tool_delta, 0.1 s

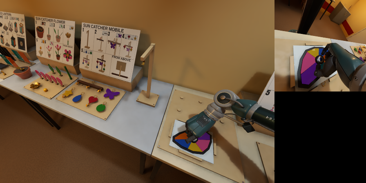R 255 523 224, 1 100 0, -88 0 -47, 25, tips 17 19 107, 17 74 107, 7 44 64, -10 42 56, -22 41 51. Base. Camera 539, 0 70 71, 100 0 0

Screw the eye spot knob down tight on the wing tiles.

R500501501501500440501t499500500i500500501m500500506r500498507l501498506 B500500500
